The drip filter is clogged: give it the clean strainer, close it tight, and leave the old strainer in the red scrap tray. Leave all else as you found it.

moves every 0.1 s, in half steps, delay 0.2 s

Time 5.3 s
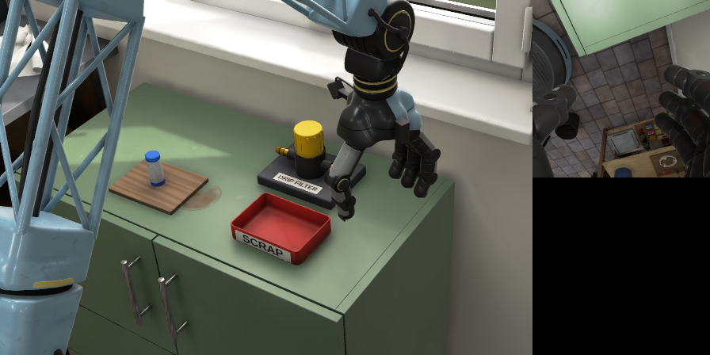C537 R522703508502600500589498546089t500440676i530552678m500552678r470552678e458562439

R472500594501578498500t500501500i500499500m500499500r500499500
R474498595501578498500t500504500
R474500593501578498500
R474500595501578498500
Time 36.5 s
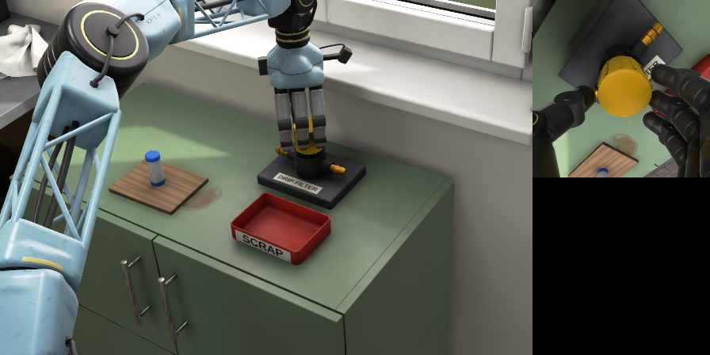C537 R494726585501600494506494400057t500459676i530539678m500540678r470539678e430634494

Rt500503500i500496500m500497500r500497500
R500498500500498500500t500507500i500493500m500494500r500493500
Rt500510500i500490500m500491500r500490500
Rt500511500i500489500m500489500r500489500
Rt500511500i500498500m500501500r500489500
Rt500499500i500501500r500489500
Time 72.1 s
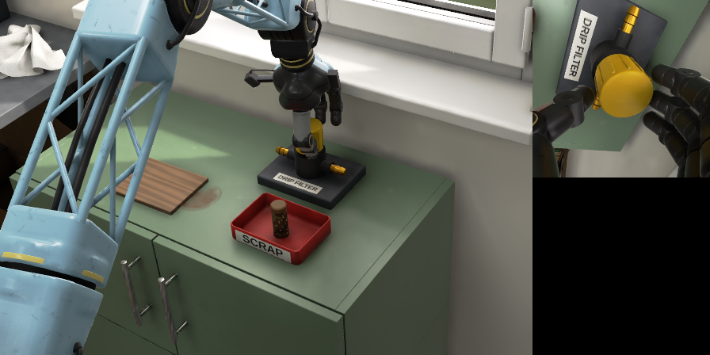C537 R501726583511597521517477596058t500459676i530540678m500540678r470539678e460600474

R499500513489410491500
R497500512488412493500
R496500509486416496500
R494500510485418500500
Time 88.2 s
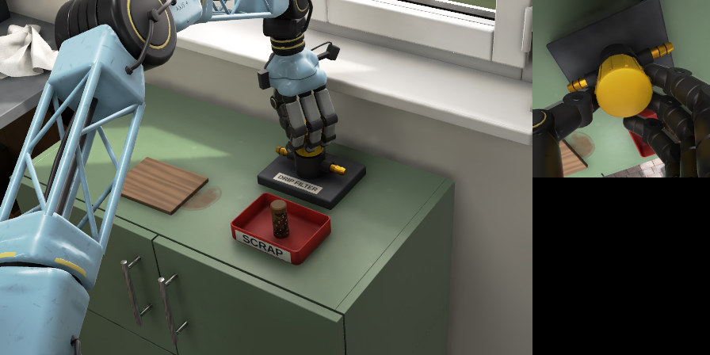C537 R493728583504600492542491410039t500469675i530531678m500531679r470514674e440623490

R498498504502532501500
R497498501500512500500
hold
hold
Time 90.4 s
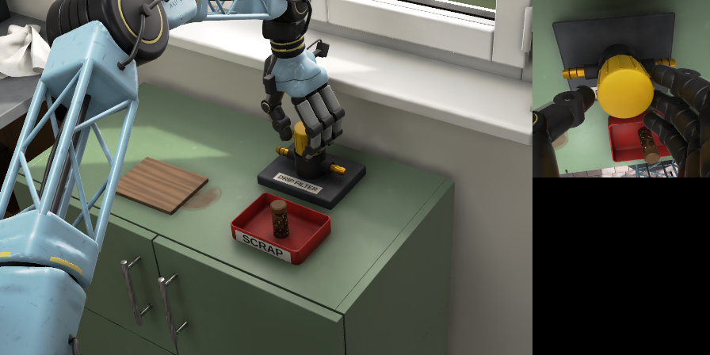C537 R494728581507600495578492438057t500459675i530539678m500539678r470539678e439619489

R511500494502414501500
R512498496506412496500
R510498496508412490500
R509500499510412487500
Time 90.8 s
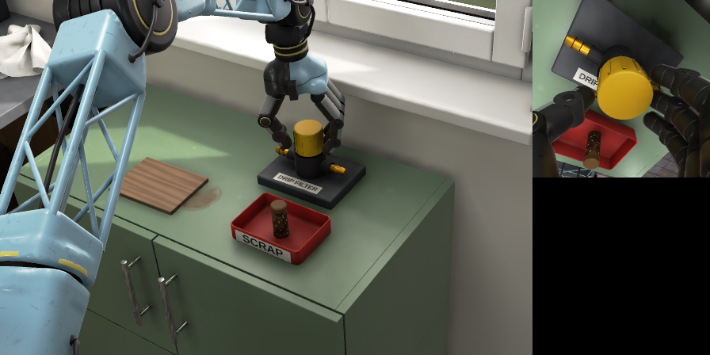C537 R497728581508600500600492498057t500459675i530539678m500539678r470539678e444613486

R510500502509410484500
R510500502507410483500
R509498504504412484500
R506498507499412487500
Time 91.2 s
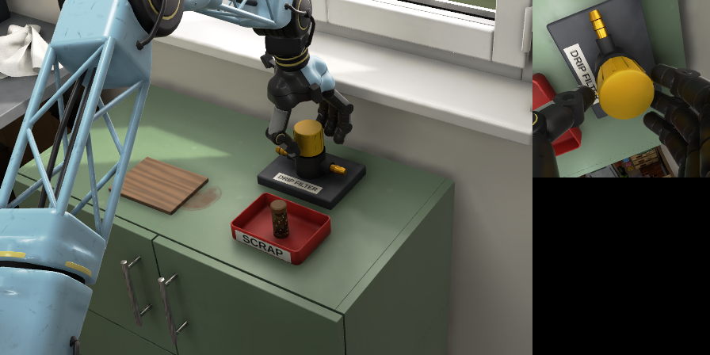C537 R499728581513598513579481559057t500459675i530539678m500539678r470539678e448603480

R505498509494412489500
R504500510492412488500
R504500510492412488500
R500498511491412490500
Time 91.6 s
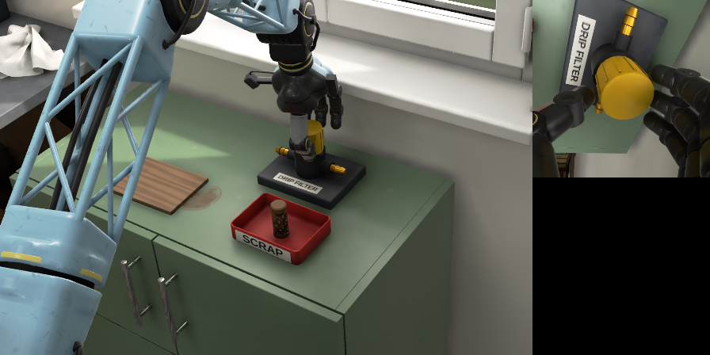C537 R500728583512597522523476594058t500459675i530539678m500539678r470539678e458600475

R499496513491412490500
R497498512489410491500
R495500511487412495500
R495502511484414498500
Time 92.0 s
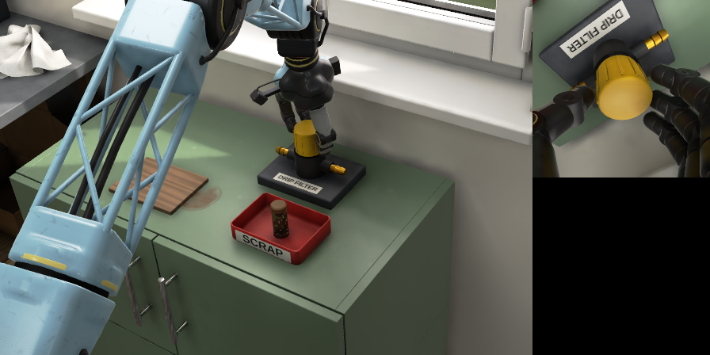C537 R500727585507598521458483589057t500459675i530539678m500539678r470539678e469604473

R494502508482416501500
R492502510482418506500
R493502506484424506500e508570527
R494504504489440506500e496558526
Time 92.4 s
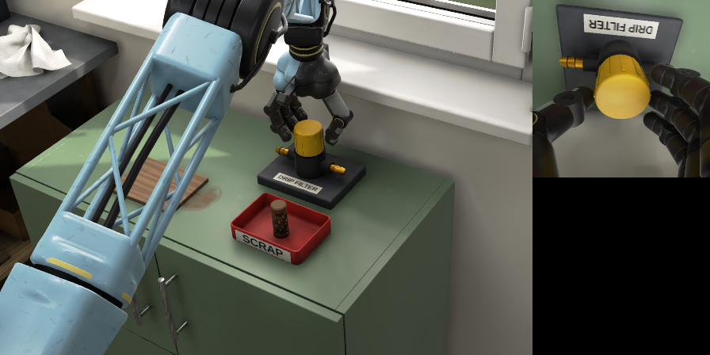C537 R499727587497600510409494540058t500459675i530539678m500539678r470539678e478618476

R492502503493460506500
R497502501497482503500
hold
R500498500500500500500
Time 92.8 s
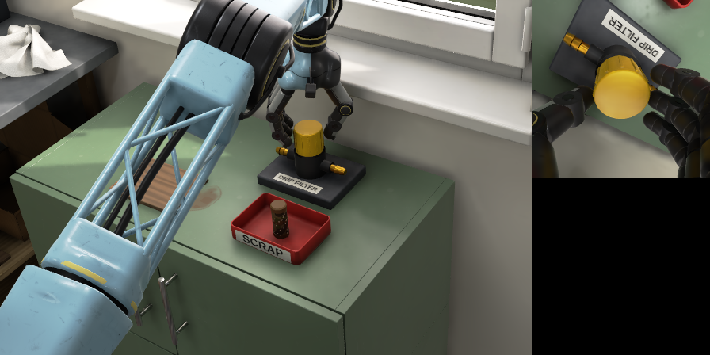C537 R497728588492600500400492503058t500459675i530539678m500539678r470539678e478627480

hold
R500500500
Rt500502500i500497500m500497500r500498500
R500500500501502498500t500506500i500494500m500494500r500494500
R500500500t500509500i500491500m500491500r500491500
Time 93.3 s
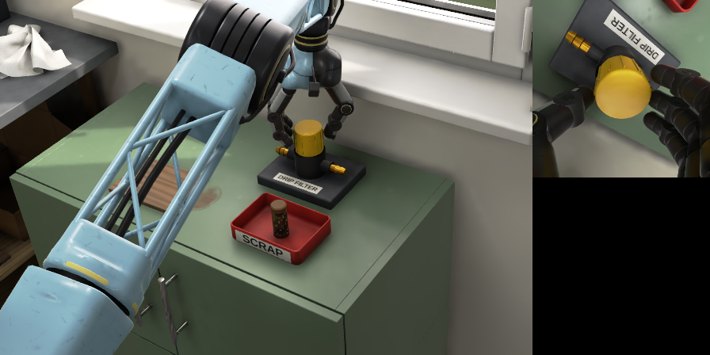C537 R498728588491600500400491502058t500459675i530539678m500539678r470539678e478628480

Rt500511500i500489500m500489500r500489500
Rt500511500i500489500m500489500r500489500
Rt500498500i500501500m500501500r500489500
Rt500504499i500498499m500498499r500501500
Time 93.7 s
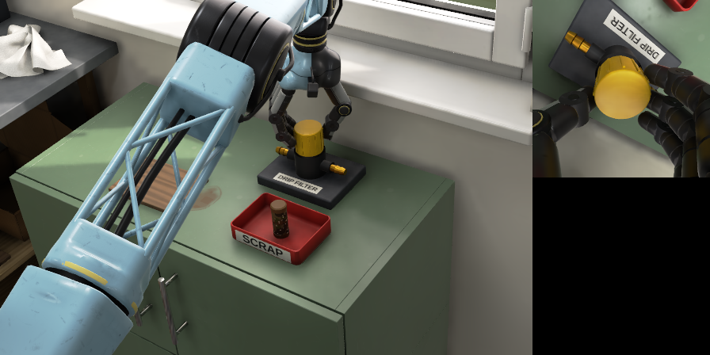C537 R497728588492600500400492503043t500465676i530531678m500531678r470531678e478627480

Rt500515495i500492497m500492497r500498498
Rt500525492i500486496m500486496r500494497
Rt500529489i500484495m500484495r500490496
Rt500527490
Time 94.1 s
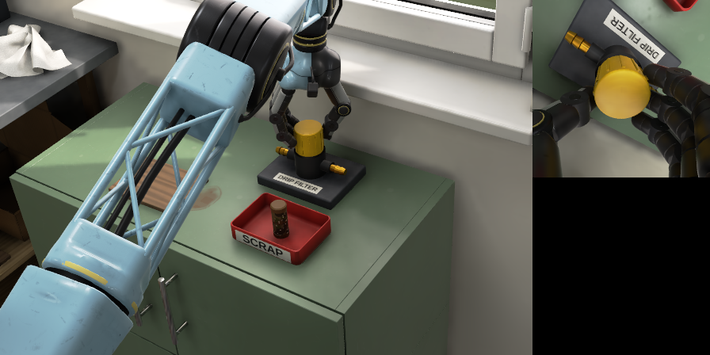C537 R498728588492600500400492503042t500466676i530530678m500531678r470524677e478627480

Rt500527490i500482495m500482495
R498498499500506500500r500498500
R501498498500522500500
R503498497500544500500
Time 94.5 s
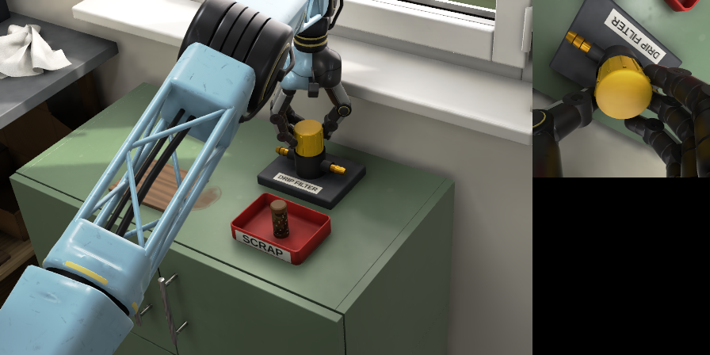C537 R498728588492600500400492504039t500468675i530530678m500531678r470515674e478627480

R506498496500568500500
R507498494500584500500
R508498492500590500500
R506498492499592497500
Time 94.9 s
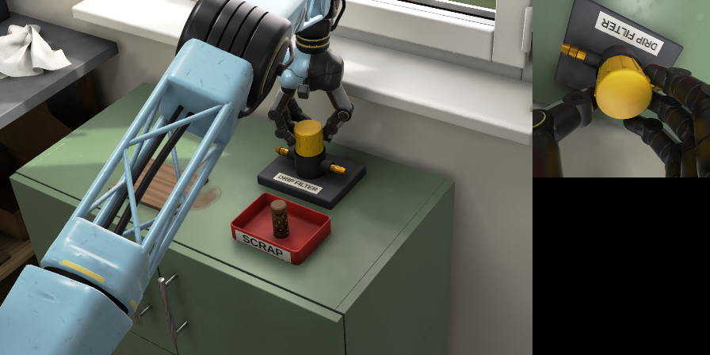C537 R499728588492600502406492533039t500468675i530530678m500531678r470514674e477624479

R505498489499592497500
R503498488500592500500
R501498487500592500500
R498498488499590497500
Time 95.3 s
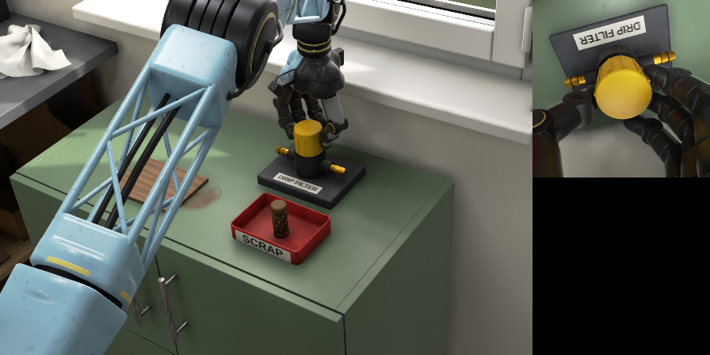C537 R501728586496600507446492584039t500468675i530530678m500531678r470514674e474617478

R496498490499588497500
R494498489500588500500
R493498491500588500500
R490498492498586499500
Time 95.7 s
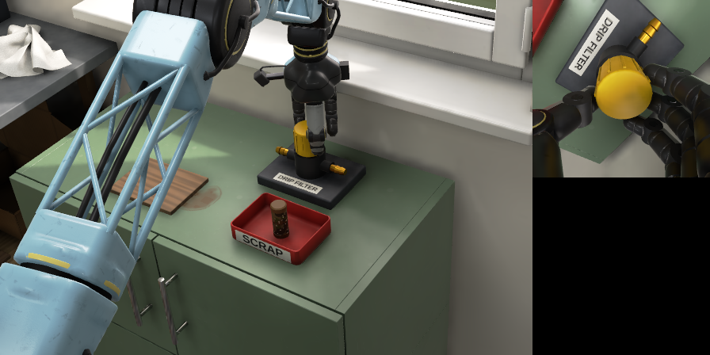C537 R501728584501600508509492599039t500468675i530530678m500531678r470514674e467611478

R490498492498586499500
R490498494498588499500
R487498495498588499500
R486498496498590499500
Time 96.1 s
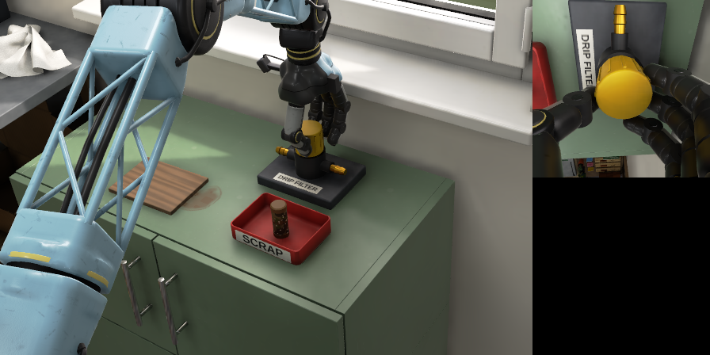C537 R500728581505600506573492568039t500469675i530531678m500531678r470514674e456609481

R487498499498590499500
R487498501498590499500
R488498504500590500500
R487498505500590500500
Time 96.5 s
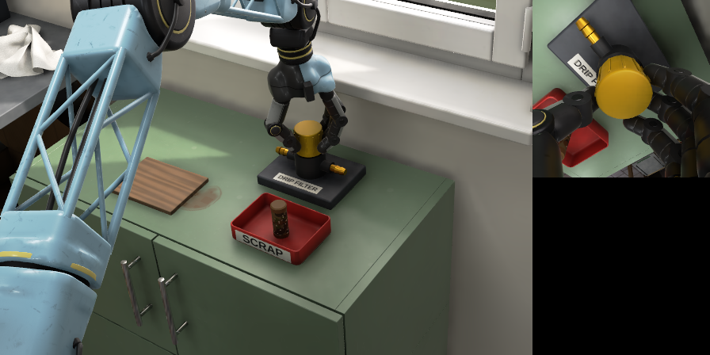C537 R498728580508600502598492517039t500469675i530531678m500531678r470514674e449611484

R489498506500590500500
R490498509500588500500
R492498508500580500500
R494498508500570500500
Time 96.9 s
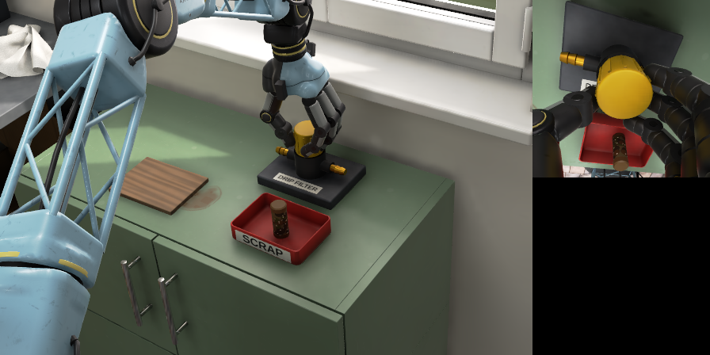C537 R495729581507600497587492452039t500469675i530531678m500531678r470514674e442616487

R497498507500558500500
R497498507500550500500
R498498506500544500500
R498498506502538501500
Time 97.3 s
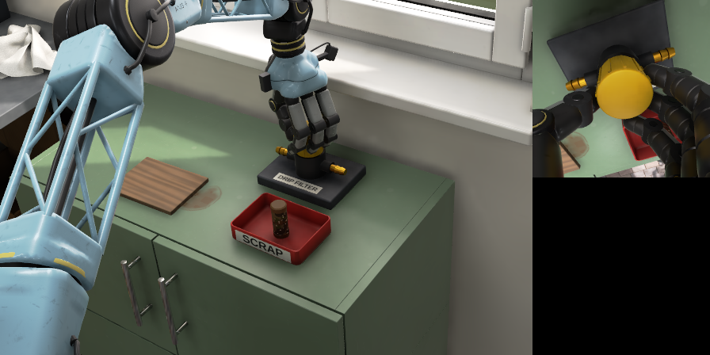C537 R494729583505600493551491415039t500469675i530531678m500532678r470514674e441622490

R498498504502534501500
R498498504500528500500
R501496503500518500500
Rt500523491i500480494m500482495
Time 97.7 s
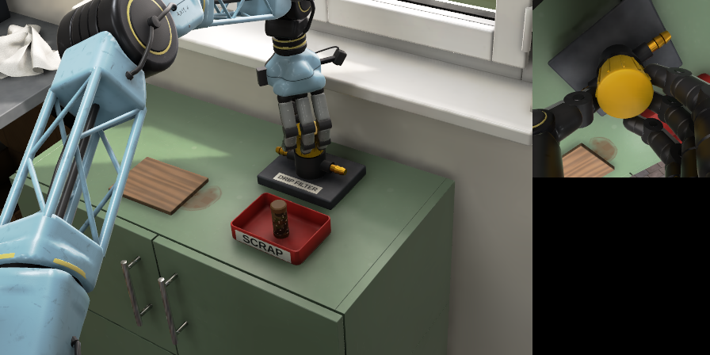C537 R493729584502600492525492403038t500470675i530531678m500531678r470514674e441625491

hold
hold
Rt500512497i500489498m500491498
R502494501t500501500i500499500m500500501
Rt500499500i500501500m500501500r500501500
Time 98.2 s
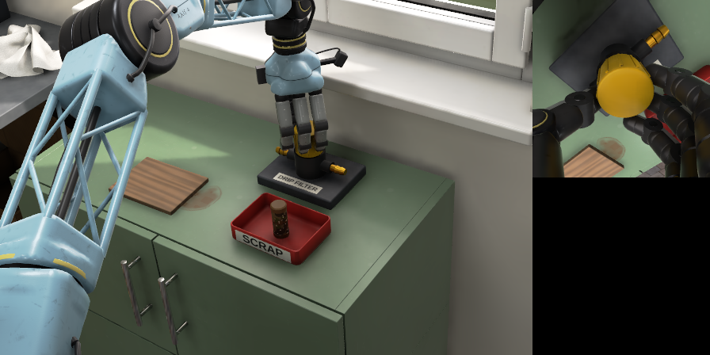C537 R493729584502600491519491402036t500471675i530532678m500530678r470514674e441626491

hold
Rt500499499i500500499m500500499r500502500
Rm500500499r500502500
Rt500496500i500504500m500504500r500506501
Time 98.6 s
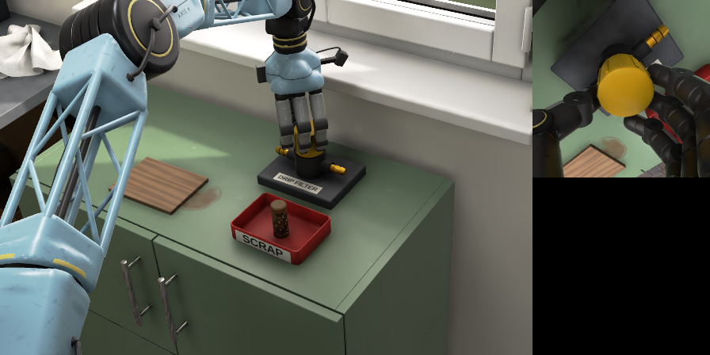C537 R493728584502600492518492402041t500469675i530534679m500533679r470515674e441626491

R503496499t500490500i500508499m500508499r500516502
R501480498t500486500i500510499m500511499r500522503
R498460499t500486501i500510500m500511500r500522503
R497434497t500488501i500510500m500510500r500519502
R496418494t500489500i500510500m500510500r500515500
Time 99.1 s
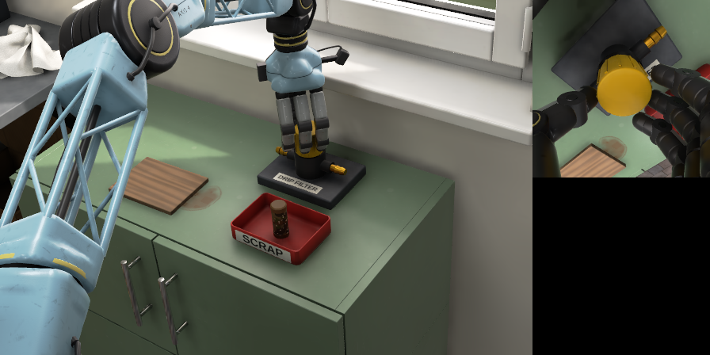C537 R493727584502600492517492402056t500461675i530541678m500540678r470529676e441625491

R492412488t500489500i500511500m500511500r500513500
R487420484t500489500i500511500m500511500r500512500
R487438484i500506500m500506500
R490458487i500502500
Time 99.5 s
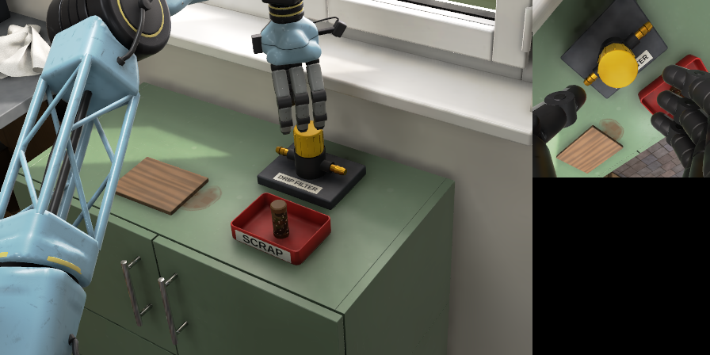C537 R492709582502600492517492402086t500445676i530555678m500555678r470552678e439613486

R497478492
hold
hold
hold
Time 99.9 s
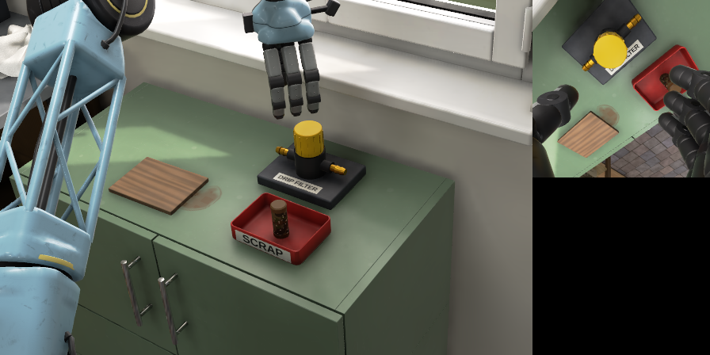C537 R490701580502600492517492402096t500440676i530559678m500559678r470558678e437608485

R500500500
hold
hold
hold
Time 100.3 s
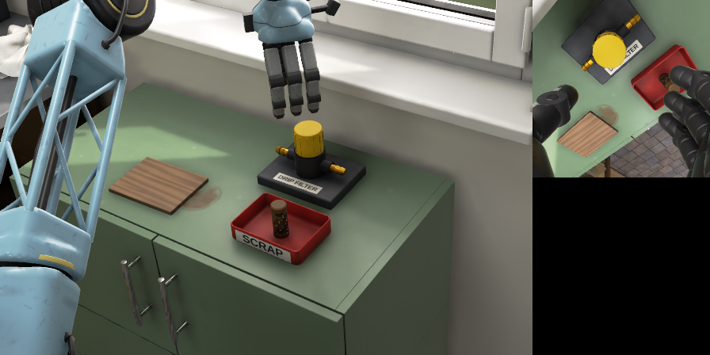C537 R490701580502600492517492402096t500440676i530559678m500559678r470558678e437609485

hold
hold
hold
hold
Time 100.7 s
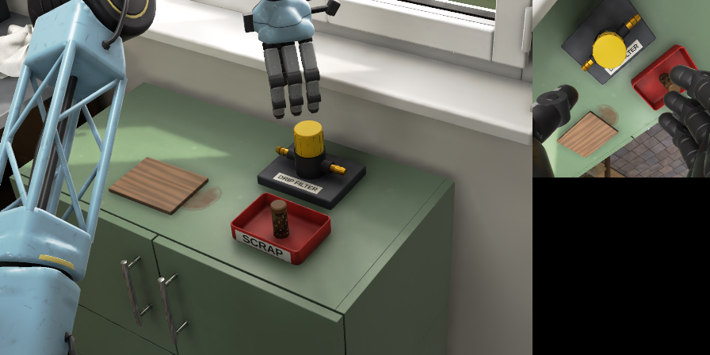C537 R490701580502600492517492402096t500440676i530559678m500559678r470558678e437609485

hold
hold
hold
hold
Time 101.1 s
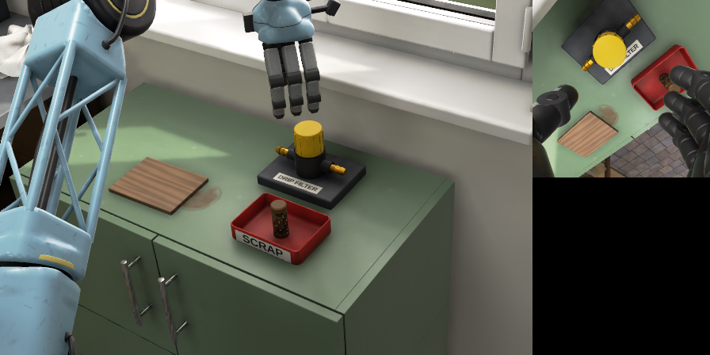C537 R490701580502600492517492402096t500440676i530559678m500559678r470558678e437609485

done
